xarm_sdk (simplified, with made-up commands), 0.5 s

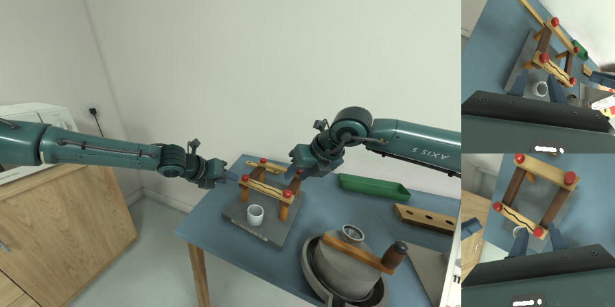R 538 -152 196, 44 23 -87, 21 -97 -15, 40. L 553 49 161, 54 -58 -61, -32 -81 49, 40. Base. Camera 121 7 475, 89 7 -45, 8 -100 0
right.set_servo_cartesian([537.5, -151.8, 196.2, -170.4, -28.3, 7.6])
right.set_gripper_position(309)
left.set_servo_cartesian([552.5, 48.5, 161.1, 140.9, -38.8, 5.3])
left.set_gripper_position(308)
base.move(0.0, 0.0, 0.0)

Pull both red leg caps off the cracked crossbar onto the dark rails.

right.set_servo_cartesian([530.1, -136.1, 178.4, -179.7, -25.0, 14.5])
left.set_servo_cartesian([577.1, 16.4, 183.8, 163.9, -39.9, -32.5])
base.move(-0.2, 0.0, 0.0)
